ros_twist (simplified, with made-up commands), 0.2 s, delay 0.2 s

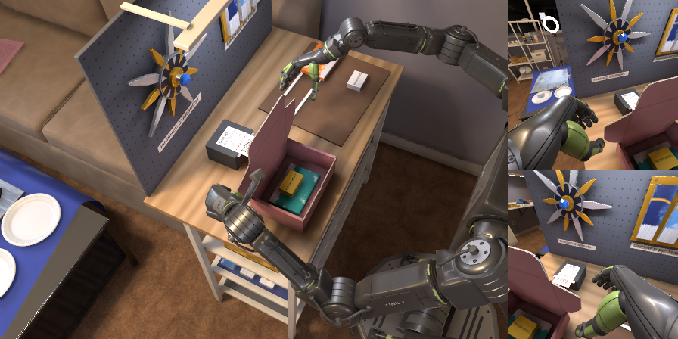R 631 -146 210, -3 54 -84, 100 5 -1, 82, tips 15 -1 125, 21 95 126, 4 95 125, -12 95 121, -27 93 108. L 605 245 215, 5 -55 -84, -100 -6 -2, 29, tips 15 -25 125, 21 -69 125, 4 -69 125, -12 -69 122, -28 -71 109. Base. Camera 212 681 1222, 32 -44 -84, -86 -51 -6

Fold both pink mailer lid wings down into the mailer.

right_twist: {linear: {x: -0.007, y: 0.089, z: -0.021}, angular: {x: 0.00, y: 0.00, z: 0.00}}
right_gripper: {position: 0.047}
right_thumb: {thumb_x: 0.000, thumb_y: 0.038, thumb_z: -0.001}
right_index: {index_x: 0.000, index_y: -0.044, index_z: -0.001}
right_middle: {middle_x: 0.000, middle_y: -0.045, middle_z: 0.000}
right_ring: {ring_x: 0.000, ring_y: -0.047, ring_z: -0.001}
right_little: {little_x: -0.002, little_y: -0.009, little_z: 0.001}
left_twist: {linear: {x: 0.010, y: -0.089, z: -0.021}, angular: {x: 0.00, y: 0.00, z: 0.00}}
left_gripper: {position: 0.015}
left_thumb: {thumb_x: -0.003, thumb_y: 0.004, thumb_z: 0.005}
left_index: {index_x: 0.000, index_y: 0.013, index_z: 0.000}
left_middle: {middle_x: 0.000, middle_y: 0.016, middle_z: 0.003}
left_ring: {ring_x: 0.000, ring_y: 0.000, ring_z: 0.000}
left_little: {little_x: 0.000, little_y: 0.000, little_z: 0.000}
cmd_vel: {linear: {x: 0.000, y: 0.000}, angular: {z: 0.00}}
